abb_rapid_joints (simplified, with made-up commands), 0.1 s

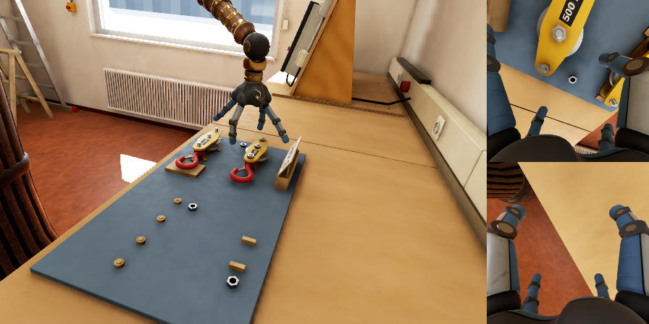R joints 1 98 86 119 82 90 139, 353 -669 1252, 1 -1 -100, 17 -99 1, 195, tips 0 -110 179, 109 0 179, 0 109 179, -109 0 179. L joints 55 94 -115 99 -90 65 -72, 674 359 1026, -1 0 -100, -43 -90 0, 153, tips 0 89 179, 146 0 157, 0 -84 179, -142 0 161. Torso joints 492. Base. Camera 771 -603 1416, -9 88 -47, 99 15 8
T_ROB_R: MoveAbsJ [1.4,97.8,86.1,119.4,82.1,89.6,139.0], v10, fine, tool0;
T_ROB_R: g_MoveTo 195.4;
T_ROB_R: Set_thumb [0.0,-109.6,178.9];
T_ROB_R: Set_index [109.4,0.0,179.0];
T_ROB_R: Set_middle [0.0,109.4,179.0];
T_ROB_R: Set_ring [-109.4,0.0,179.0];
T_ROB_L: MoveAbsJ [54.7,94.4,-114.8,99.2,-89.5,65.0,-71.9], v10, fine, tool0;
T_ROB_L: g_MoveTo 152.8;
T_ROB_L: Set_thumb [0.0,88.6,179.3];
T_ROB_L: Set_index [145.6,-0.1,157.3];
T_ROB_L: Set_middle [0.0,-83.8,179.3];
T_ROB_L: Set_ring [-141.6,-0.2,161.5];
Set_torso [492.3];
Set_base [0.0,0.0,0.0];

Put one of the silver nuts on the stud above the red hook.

T_ROB_L: MoveAbsJ [54.6,93.8,-115.7,100.4,-90.8,64.2,-66.8], v150, fine, tool0;
T_ROB_L: g_MoveTo 137.4;
T_ROB_L: Set_thumb [0.0,81.5,179.3];
T_ROB_L: Set_index [145.7,-0.1,157.2];
T_ROB_L: Set_middle [0.0,-72.8,179.3];
T_ROB_L: Set_ring [-145.9,-0.3,157.4];
Set_base [-0.1,0.0,0.0];
